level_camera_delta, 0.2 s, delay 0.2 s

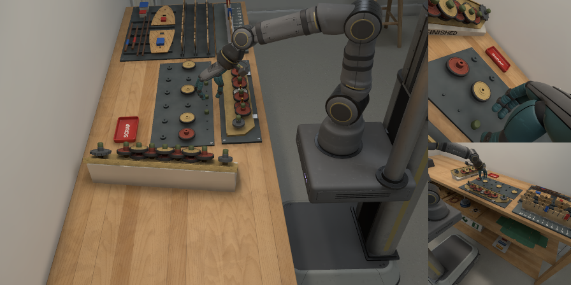R -40 777 1052, -1 100 0, -100 -1 -2, 31, tips 13 18 104, 20 61 105, 5 62 106. Base. Camera 1673, -2 68 73, 100 4 0

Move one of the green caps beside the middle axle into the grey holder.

R589498542500500499493t500503499i500498500m500496500 B500500500
